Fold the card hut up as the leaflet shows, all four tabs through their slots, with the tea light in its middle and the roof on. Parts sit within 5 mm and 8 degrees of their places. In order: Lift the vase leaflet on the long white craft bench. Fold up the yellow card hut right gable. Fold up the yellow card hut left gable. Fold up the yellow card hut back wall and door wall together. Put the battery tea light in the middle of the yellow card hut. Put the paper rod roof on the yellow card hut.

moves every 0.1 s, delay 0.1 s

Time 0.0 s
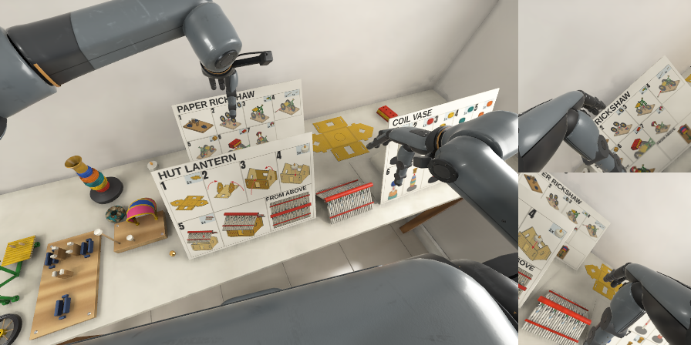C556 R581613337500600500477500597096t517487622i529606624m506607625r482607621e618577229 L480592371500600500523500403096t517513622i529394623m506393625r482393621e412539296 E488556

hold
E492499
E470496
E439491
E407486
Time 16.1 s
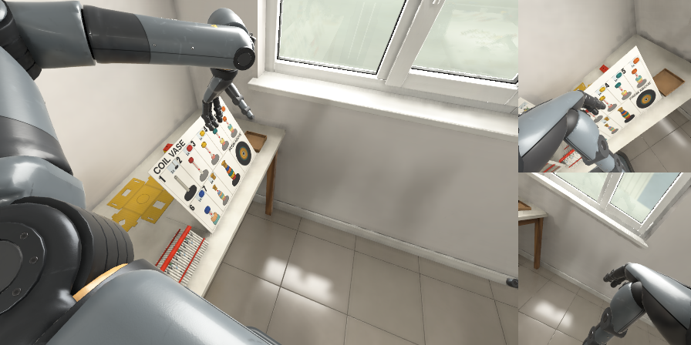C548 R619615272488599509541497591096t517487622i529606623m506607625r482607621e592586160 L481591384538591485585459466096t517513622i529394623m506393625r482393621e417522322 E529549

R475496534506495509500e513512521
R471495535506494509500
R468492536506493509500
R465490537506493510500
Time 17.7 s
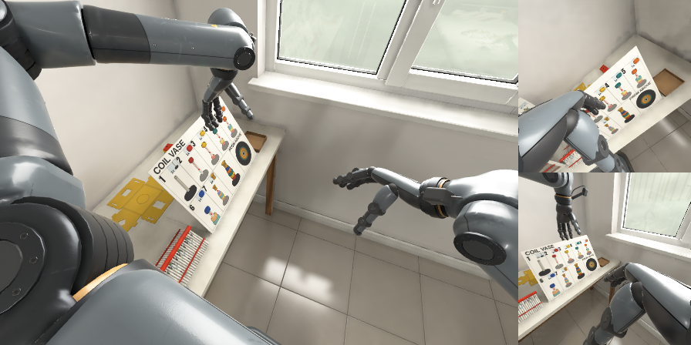C548 R544597317444582492490502599096t517487622i529606623m506607625r482607621e618582221 L481591384538591485585459466096t517513622i529394623m506393625r482393621e417522322 E529549

R465499500493493498500e507469536
R471502498492494496500e505466534
R476504497492495495500e503464531
R482505497492497493500e501461529
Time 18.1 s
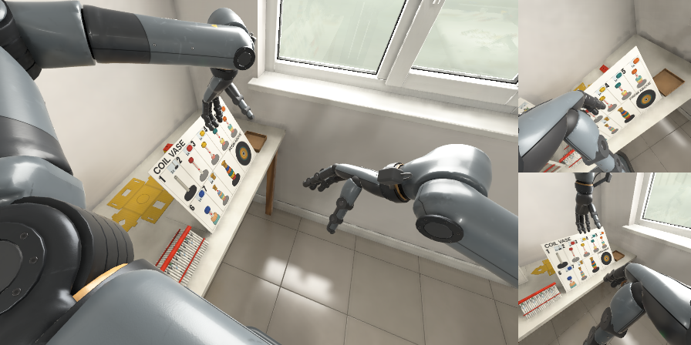C548 R530598316450583477481515597096t517487622i529606623m506607625r482607621e621568236 L481591384538591485585459466096t517513622i529394623m506393625r482393621e417522322 E529549

R488506497492499492500e499459526
R494508497492501491500e498459521
R500508498493502491500e495460519
R505507499494503490500e495459514
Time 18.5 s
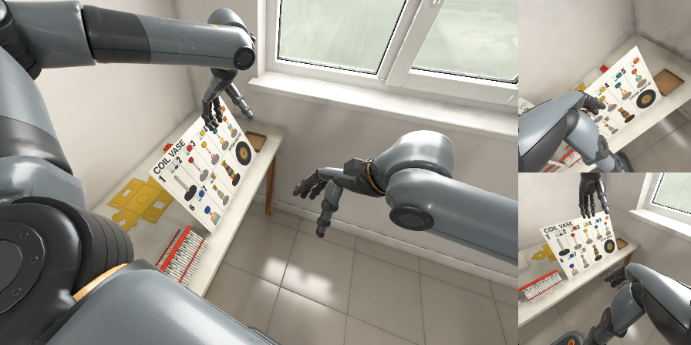C548 R527601315461586467484529594096t517487622i529606623m506607625r482607621e619550246 L481591384538591485585459466096t517513622i529394623m506393625r482393621e417522322 E529549

R510505500494505490500e492458512
R513504501495506490500e491460509
R516502503496507489500e490463507
R519500504497508490500e489463504
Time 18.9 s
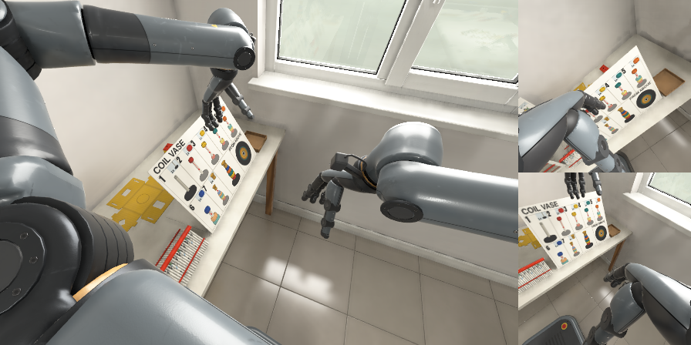C548 R533603315471588463498538593096t517487622i529606623m506607625r482607621e616533250 L481591384538591485585459466096t517513622i529394623m506393625r482393621e417522322 E529549

R522499504497508490500e489464501
R524496505498509491500e489465498
R523494505499509492500e489469497
R523493505500509492500e489472496
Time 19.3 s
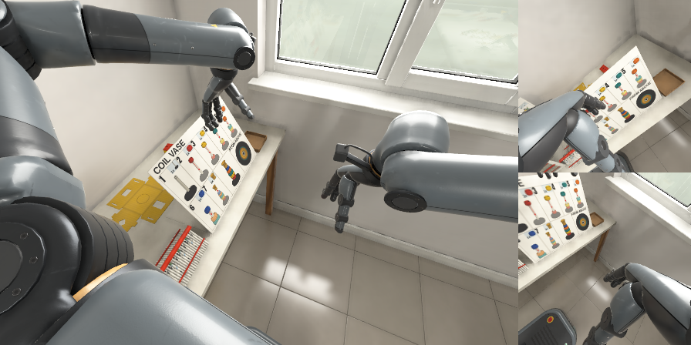C548 R543602317478591464515540591096t517487622i529606623m506607625r482607621e611518250 L481591384538591485585459466096t517513622i529394623m506393625r482393621e417522322 E529549

R523492505501509492500e489474495
R522490505501509493500e489476494
R520490505501508494500e490479494
R519490504501507495500e491482494
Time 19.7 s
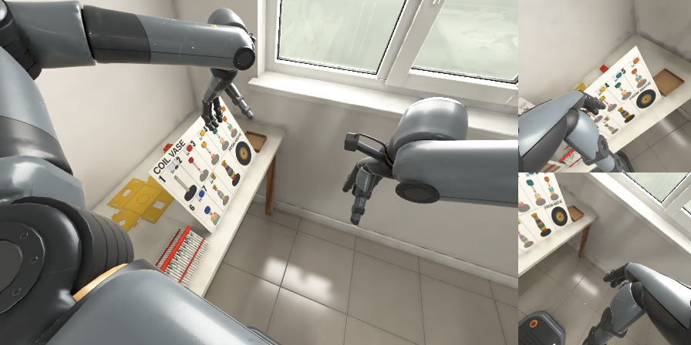C548 R553598320483593468531536588096t517487622i529606623m506607625r482607621e606507247 L481591384538591485585459466096t517513622i529394623m506393625r482393621e417522322 E529549

R517491504501507496500e492484494
R515491503501506496500e492486495
R512492502501505497500e494488495
R509493502501504498500e495491496
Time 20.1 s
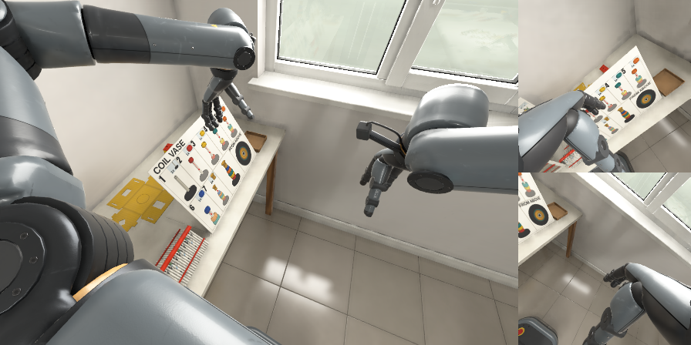C548 R560594322485595471542532585096t517487622i529606623m506607625r482607621e603502245 L481591384538591485585459466096t517513622i529394623m506393625r482393621e417522322 E529549

R507495501501503498500e496494497
R505497500e498496498
hold
hold
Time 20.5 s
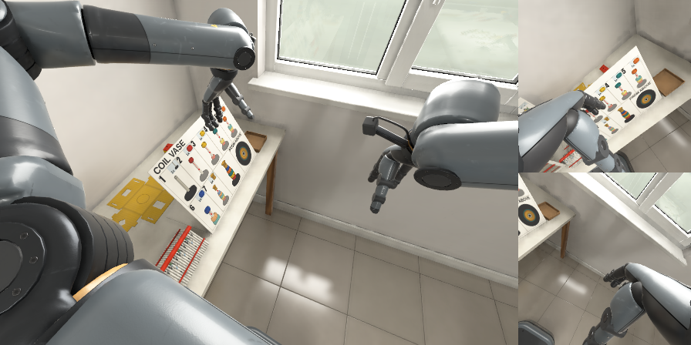C548 R562593322485595472544531584096t517487622i529606623m506607625r482607621e602500244 L481591384538591485585459466096t517513622i529394623m506393625r482393621e417522322 E529549

R500500500
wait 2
L484502506t500495501i499505501m500506500r501506500
L469504513t500489502i499511501m500511500r501511500
L462506515i499511501m500512500r501512500
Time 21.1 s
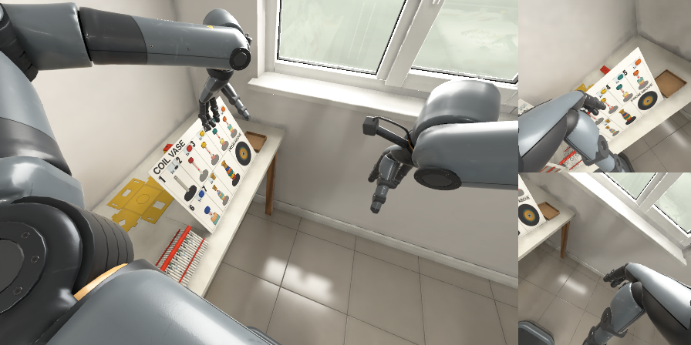C548 R562593322485595472544531584096t517487622i529606623m506607625r482607621e602500244 L474592387538591485585459466092t517508623i528400625m506398625r483399621e414523320 E529549

L461506515t500488500i499512500m500512500r501512500
L463505515t500489500i499512500m500512500r501512500
L464505515t500490500i499512500m500512500r501512500
L464505514t500488500i499512500m500512500r501512500
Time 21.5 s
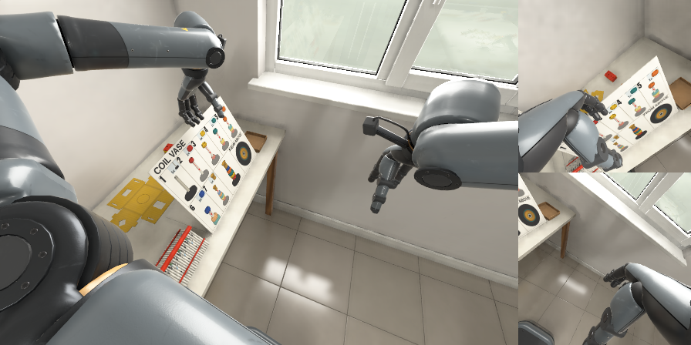C548 R562593322485595472544531584096t517487622i529606623m506607625r482607621e602500244 L458594393538591485585459466064t517494624i527415625m506413625r484414621e410525317 E529549

L463505514t500488500i499510500m500512500r501511500
L463505515t500490500i500505500m500505500r500505500
L464505515t500498500i500504500m500504500r500504500e499500499
L473504511t500498500
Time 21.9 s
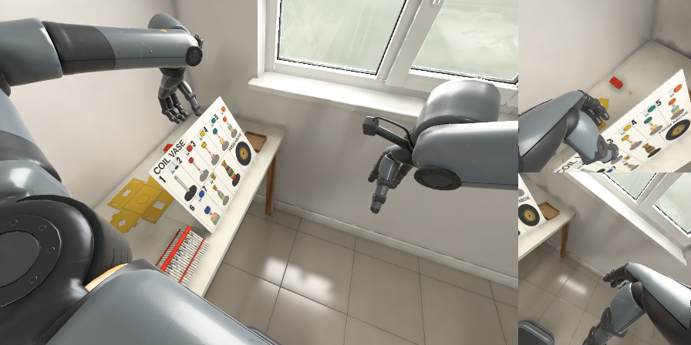C548 R562593322485595472544531584096t517487622i529606623m506607625r482607621e602500244 L442597400538591485585459466043t517483624i526424625m506423625r485423621e408526315 E529549

L484502507t500498500i500503500m500502500
L492501503500500501500t500488498i499507499m500505499
Lt500498500i500501500m500501500
R500500500 Lt500501500i500498500
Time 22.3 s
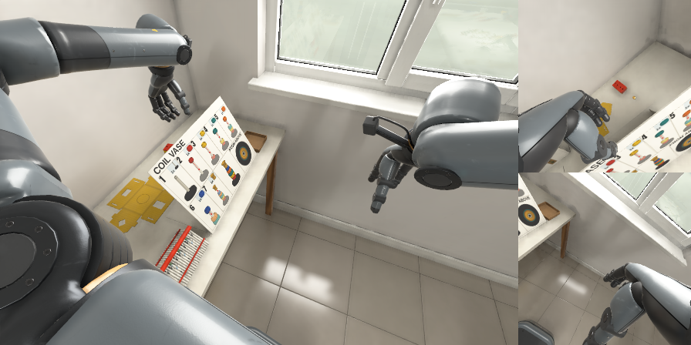C548 R562593322485595472544531584096t517487622i529606623m506607625r482607621e602500244 L437597402537591485585459466032t517476623i526429624m506427624r485425621e408526316 E529549

hold
Lm500499500
hold
L501502499t500497500i500503500m500503500r500503500
L506511496500498500500t500495500i500505500m500505500r500505500
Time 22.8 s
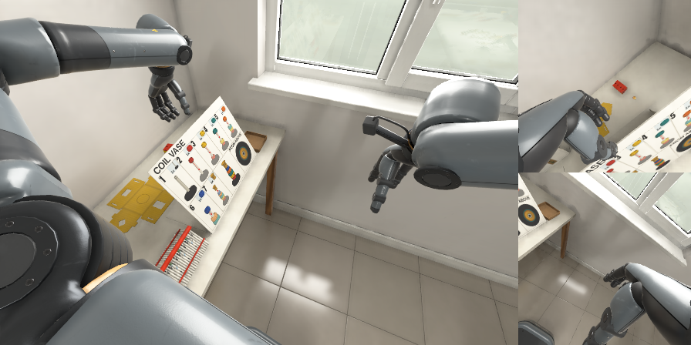C548 R562593322485595472544531584096t517487622i529606623m506607625r482607621e602500244 L437597402537592485585460466039t517481624i526425625m506425624r485425621e408526316 E529549

L511522493500496500500r500505500
L514526493t500496500m500501500r500504500
L514526495t501485497i499508498m500504499
L511520496t500498500i500502500m500501500
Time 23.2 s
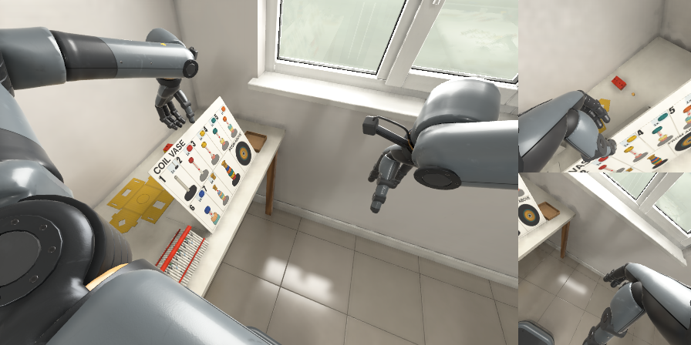C548 R562593322485595472544531584096t517487622i529606623m506607625r482607621e602500244 L442607399538591486586460469029t517476624i526430625m506430624r485430621e410528317 E529549

L506513497t501489497i499507498m500505499
L503505498t499507501i500497501m500499500
L501501499
Lm500498501
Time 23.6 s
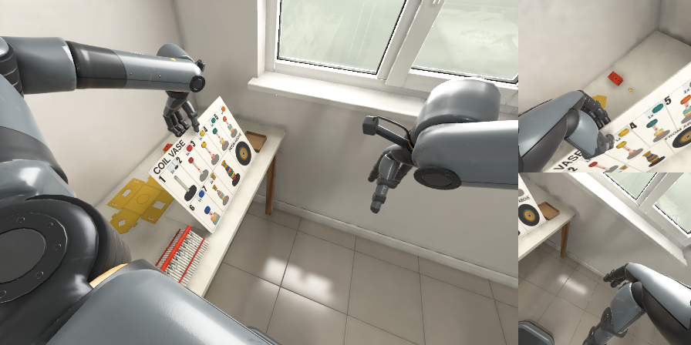C548 R562593322485595472544531584096t517487622i529606623m506607625r482607621e602500244 L444612398538591486586460469020t517470622i525434624m506432624r485431621e410529318 E529549

hold
Lt500498500i500502500m500502500r500503500
Lt500495500i500505500m500505500r500505500
Lm500505500r500505500
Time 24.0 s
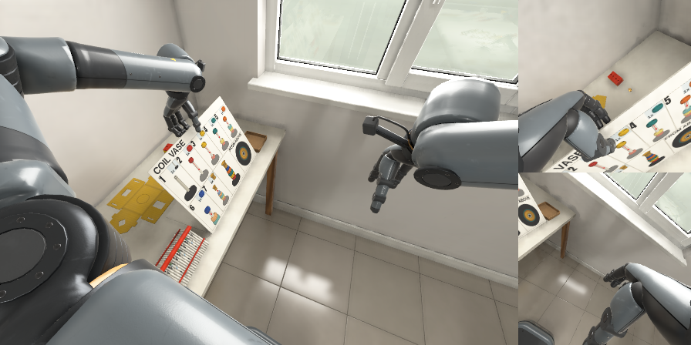C548 R562593322485595472544531584096t517487622i529606623m506607625r482607621e602500244 L444612398538591486586460469021t517472623i525434625m506434625r486434621e410529318 E529549

Li500505500m500505500r500505500
Lt500497500i500505500m500505500r500505500
Lt500497500i500505500m500505500r500505500
Lt500497500i500505500m500505500r500505500
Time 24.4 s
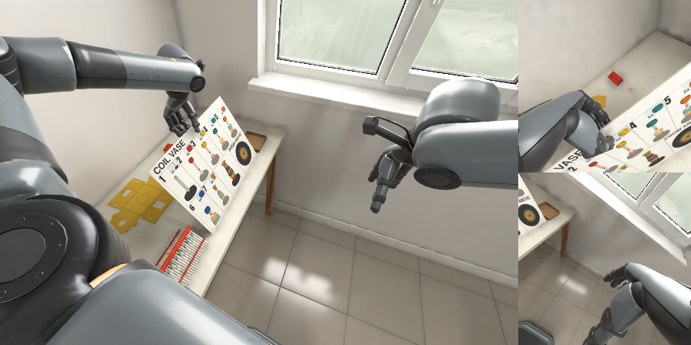C548 R562593322485595472544531584096t517487622i529606623m506607625r482607621e602500244 L444612398538591486586460469013t517469623i525439625m506439625r486439621e410529318 E529549

Lt500497500i500505500m500505500r500505500
Lt500497500i500505500m500505500r500505500
Lt500496500i499506500m500505500r500506500
Lt500496500m500505500
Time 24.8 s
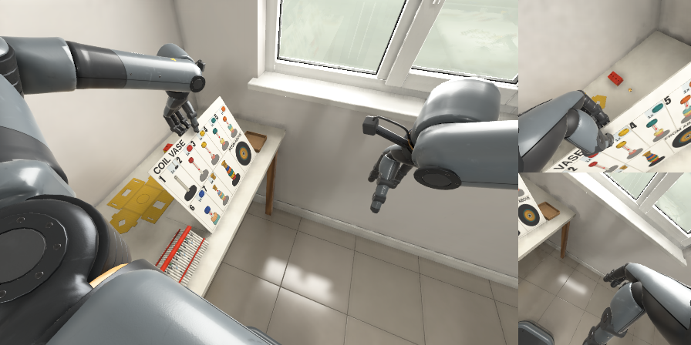C548 R562593322485595472544531584096t517487622i529606623m506607625r482607621e602500244 L444612398538591486586460469004t517465623i524445625m506445625r487445621e410529318 E529549

Lt500496501i500504500m500504500
Lt501500500i500502499m500501499
Lt502486495i499509496m500504497r500503499
Lt504473487i499516492m500507495r500505498
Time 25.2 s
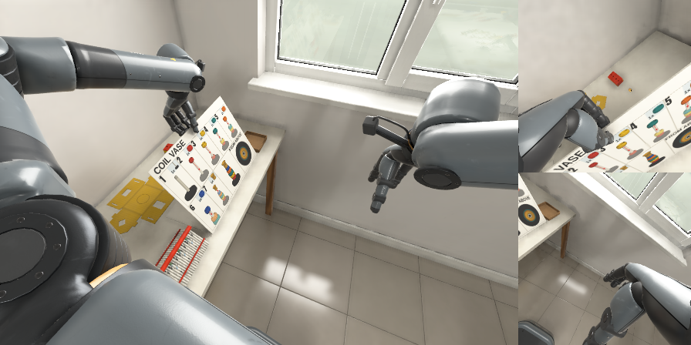C548 R562593322485595472544531584096t517487622i529606623m506607625r482607621e602500244 L444612398538591486586459469000t517464624i524448625m506447624r487447622e410529318 E529549

Lt505464480i498521489m500510494r501506497
Lt505466482m500510495r501507497
Lt505466482i498521489
hold
Lm500510495
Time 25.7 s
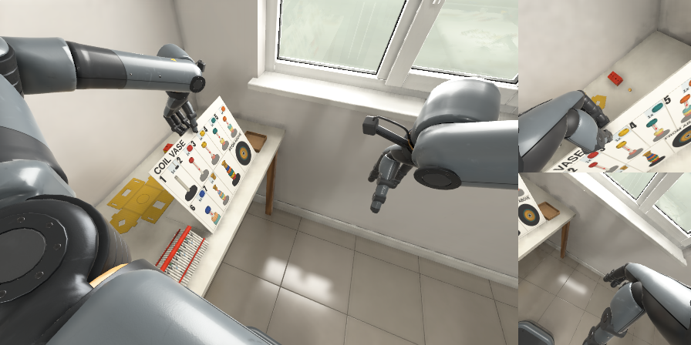C548 R562593322485595472544531584096t517487622i529606623m506607625r482607621e602500244 L444612398538591486586460469000t516462623i524449624m506448624r487448621e410529318 E529549

L500498499
hold
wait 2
L508493497
L516487494
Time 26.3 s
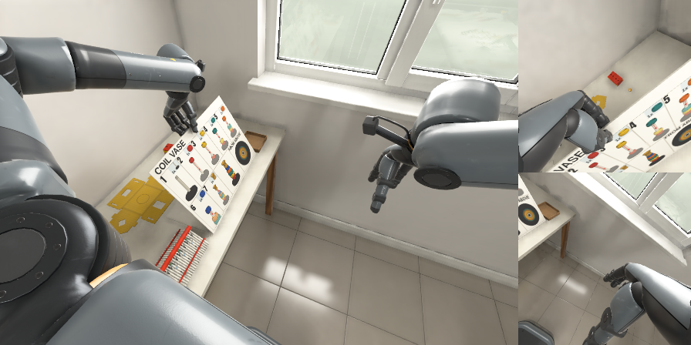C548 R562593322485595472544531584096t517487622i529606623m506607625r482607621e602500244 L445611398538591486586460469000t517462623i524449624m506448624r487448621e410528318 E529549

L520482493
L521480492
L522486493500502500500
L523494495500504500500
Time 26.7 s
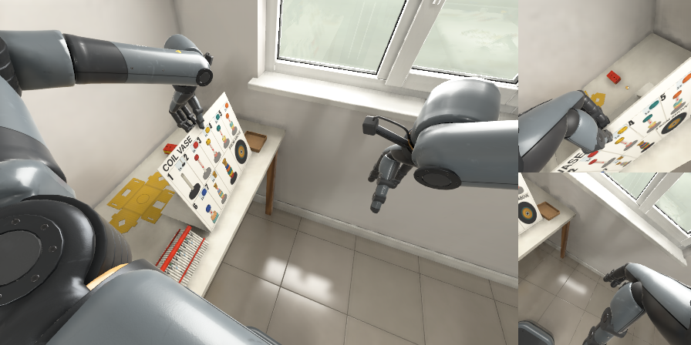C548 R562593322485595472544531584096t517487622i529606623m506607625r482607621e602500244 L454604395538592486586460468000t517462623i524449624m506449624r487450621e410527318 E529549

L524498496499505500500e510496507
L522498497499504499500
L512504499
L501511500500501500500
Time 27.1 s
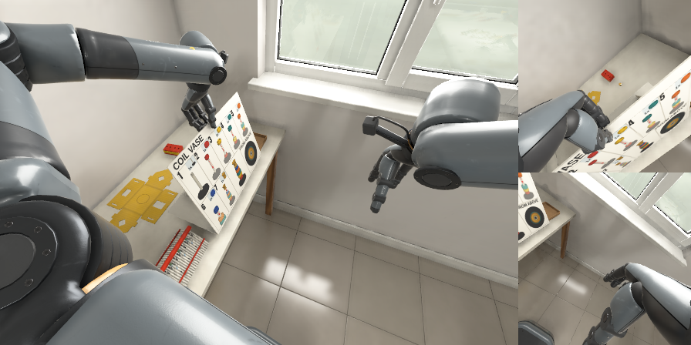C549 R562593322485595472544531584096t517487622i529606623m506607625r482607621e602500244 L463604394537591483584460463000t517462623i524449624m506449624r487450621e414526320 E529549

L489512503
L482511506
L480511507
L484510505
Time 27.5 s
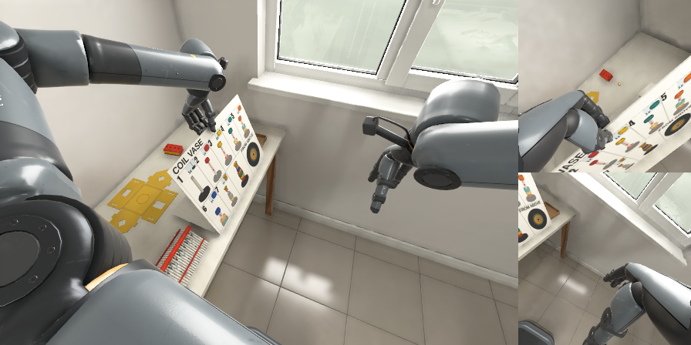C548 R562593322485595472544531584096t517487622i529606623m506607625r482607621e602500244 L458609396537592484584460463000t517462623i524449624m506449624r487449621e413528321 E529549

L491506502
hold
hold
hold
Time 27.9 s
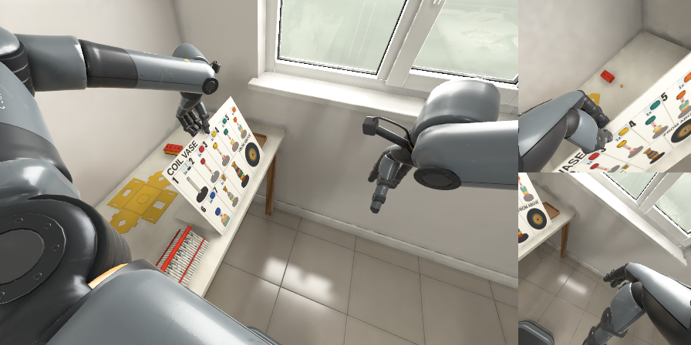C548 R562593322485595472544531584096t517487622i529606623m506607625r482607621e602500244 L455611397537591483584460463000t517462623i524449624m506449624r487449621e412528320 E529549

L510494496
L519488493
L524484492
L523482492
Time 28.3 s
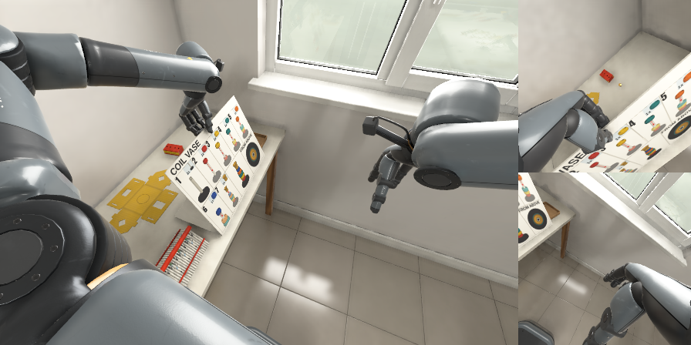C549 R562593322485595472544531584096t517487622i529606623m506607625r482607621e602500244 L461607394537592484584460463000t517462623i524449624m506449624r487449621e414527321 E529549

L515487494
L506494497
L501503499
L497509501
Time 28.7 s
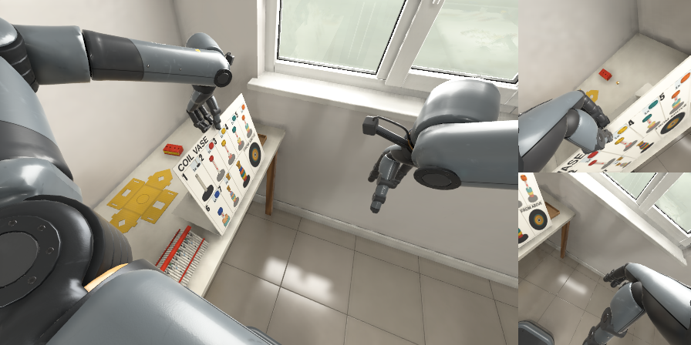C548 R562593322485595472544531584096t517487622i529606623m506607625r482607621e602500244 L465604393536592484584460463000t517462623i524449624m506449624r487450621e414527321 E529549

L488511504e499500499
L481511506
L479510507
L480510506t506465481m500508496
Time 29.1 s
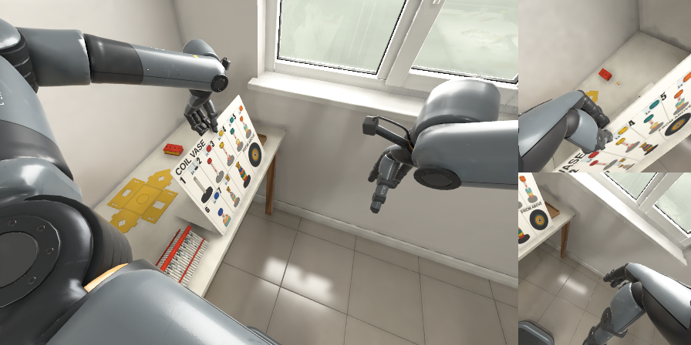C548 R562593322485595472544531584096t517487622i529606623m506607625r482607621e602500244 L460609395537592483584460463000t517462623i524449624m506449624r487449621e413527321 E529549

L487506504
L496502502
hold
L501499499
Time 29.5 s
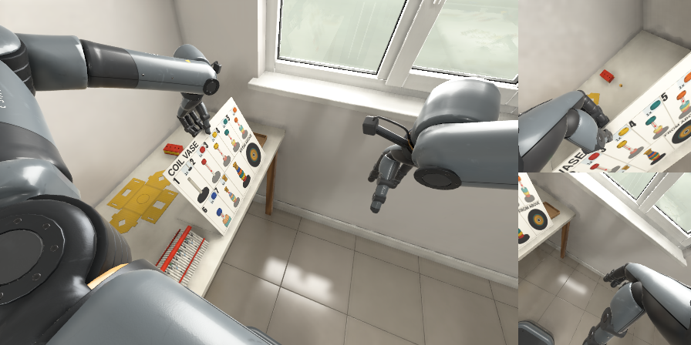C548 R562593322485595472544531584096t517487622i529606623m506607625r482607621e602500244 L455611397537591483584459463000t517462623i524448624m506448624r487449621e413528321 E529549

hold
hold
hold
L500500499
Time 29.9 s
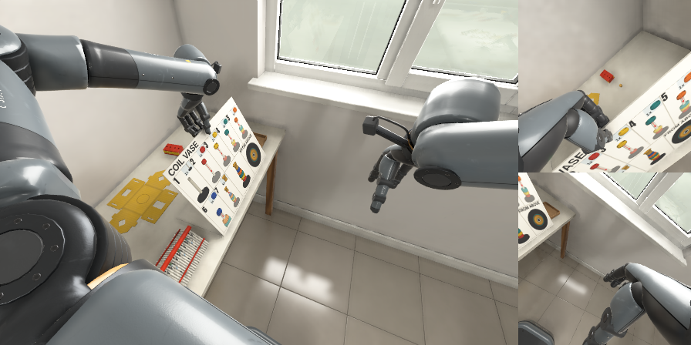C548 R562593322485595472544531584096t517487622i529606623m506607625r482607621e602500244 L456611396537591483584460463000t517462623i524448624m506448624r487449621e413528320 E529549

hold
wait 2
Lt503482493i499511496m500504498r500503499
Lt501500500i500501500m500501500r500501500
Lt500501500i500499500m500499500r500499500
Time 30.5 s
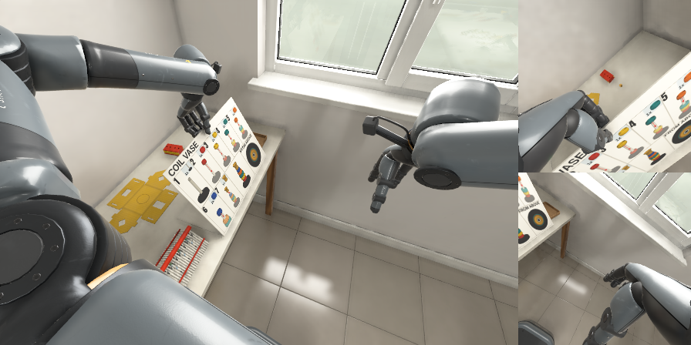C548 R562593322485595472544531584096t517487622i529606623m506607625r482607621e602500244 L455612396537591483584460463000t517462623i524448625m506448625r487449621e413528320 E529549

L501500500t500501500i500499500m500498500r500498500
Lt500501499i500498499m500498499r500497500
Lt500502499i500498499m500497499r500497500
Lt500508500i501489499m500490500r499489500
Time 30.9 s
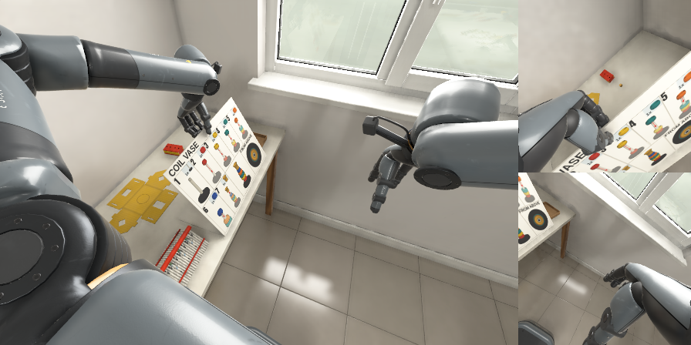C548 R562593322485595472544531584096t517487622i529606623m506607625r482607621e602500244 L456612396537592483584460463004t517465622i524445624m506445624r487445621e413528321 E529549

Lt500513501i502483499m500486501r499483500
Lt500517501i502480500m500483501r498481500
Lt500518500i502482500m500482500r498482500
Lt500519500i502483501m500481500r499487500
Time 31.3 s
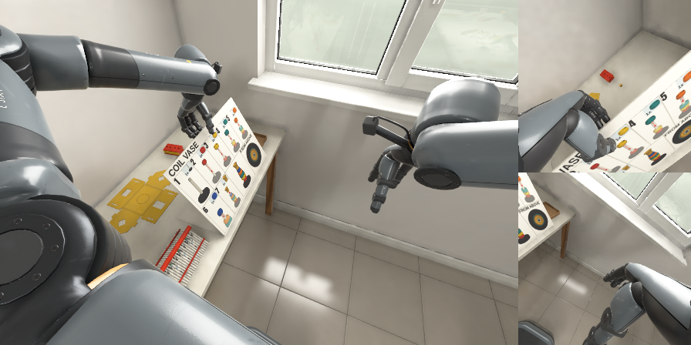C548 R562593322485595472544531584096t517487622i529606623m506607625r482607621e602500244 L456612396537592483584460463038t517481623i526425624m506427625r485426622e413528321 E529549

Lt500519500i502483501m500481500r499485500
Lt500519500i502483500m500481500r498482500
Lt500518499i502483500m500482500r498480499
Lt500515498i501485498m500483499r499484499
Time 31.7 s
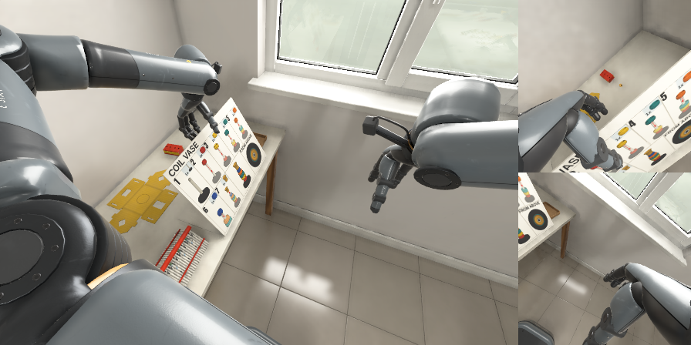C548 R562593322485595472544531584096t517487622i529606623m506607625r482607621e602500244 L456612396537592483584460463084t517504623i528403625m506404625r483405622e413528321 E529549

Lm500489500
Lr499494500
Lr500496500
hold
hold
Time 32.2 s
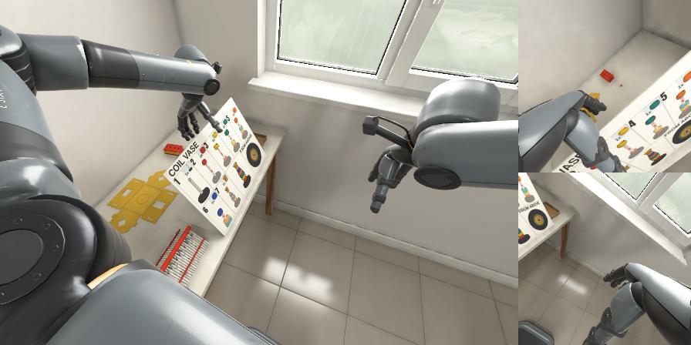C548 R562593322485595472544531584096t517487622i529606623m506607625r482607621e602500244 L456612396537592483584460463096t517513622i529398625m506393625r482393621e413528321 E529549

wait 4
L499498500
L497495501
L493487502
L488477504
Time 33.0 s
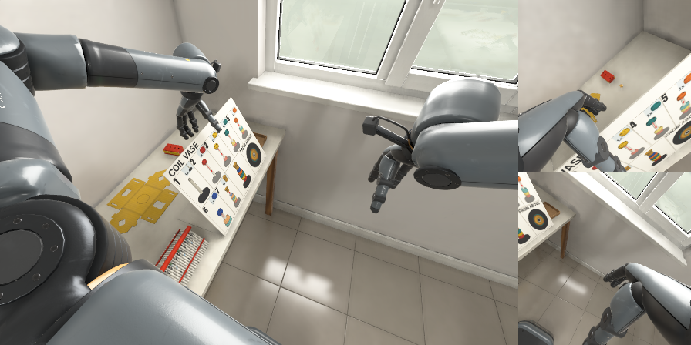C548 R562593322485595472544531584096t517487622i529606623m506607625r482607621e602500244 L454609397537592483584460463096t517513622i529398625m506393625r482393621e412528320 E529549

L483467506
L479459508
L489466502500504500500
L508484491500512500500
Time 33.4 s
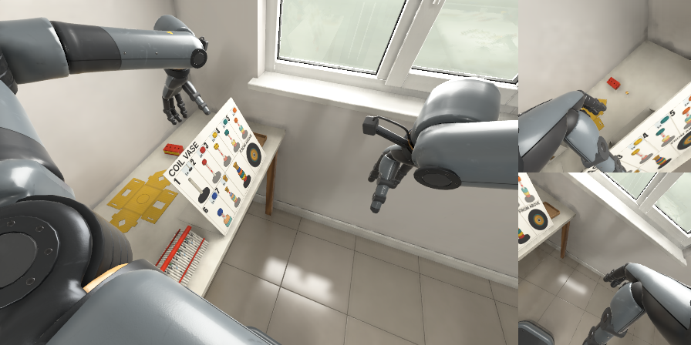C548 R562593322485595472544531584096t517487622i529606623m506607625r482607621e602500244 L448593398536592482582460459096t517513622i529398625m506393625r482393621e409525316 E529549

L522497484501518500500
L526499482501519500500
L526499481501519500500
L525500480501518500500
